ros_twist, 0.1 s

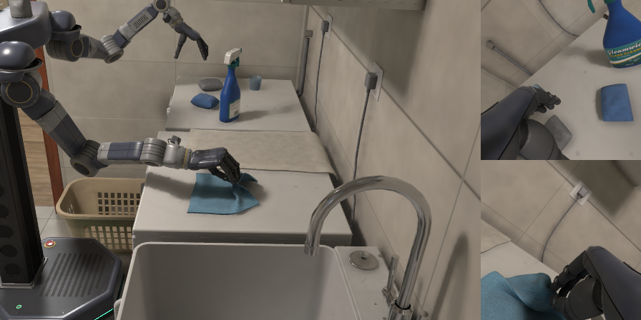R 681 -315 55, 68 -4 -73, 73 -3 68, 0, tips 15 34 124, 22 50 125, 4 50 126, -13 47 122, -28 49 109. L 515 446 178, 0 0 -100, -100 0 0, 96, tips 15 12 123, 21 -106 124, 4 -106 125, -13 -107 122, -28 -104 102. Camera 620 -1495 744, 6 88 -47, 100 -4 5

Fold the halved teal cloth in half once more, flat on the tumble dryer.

right_twist: {linear: {x: -0.162, y: 0.025, z: 0.003}, angular: {x: 0.00, y: 0.00, z: 0.00}}
right_gripper: {position: 0.000}
right_thumb: {thumb_x: 0.000, thumb_y: 0.000, thumb_z: 0.000}
right_index: {index_x: 0.000, index_y: 0.000, index_z: 0.000}
right_middle: {middle_x: 0.000, middle_y: 0.000, middle_z: 0.000}
right_ring: {ring_x: 0.000, ring_y: 0.000, ring_z: 0.000}
right_little: {little_x: 0.000, little_y: 0.000, little_z: 0.000}
left_twist: {linear: {x: 0.000, y: 0.000, z: 0.000}, angular: {x: 0.00, y: 0.00, z: 0.00}}
left_gripper: {position: 0.096}
left_thumb: {thumb_x: 0.000, thumb_y: 0.000, thumb_z: 0.000}
left_index: {index_x: 0.000, index_y: 0.000, index_z: 0.000}
left_middle: {middle_x: 0.000, middle_y: 0.000, middle_z: 0.000}
left_ring: {ring_x: 0.000, ring_y: 0.000, ring_z: 0.000}
left_little: {little_x: 0.000, little_y: 0.000, little_z: 0.000}
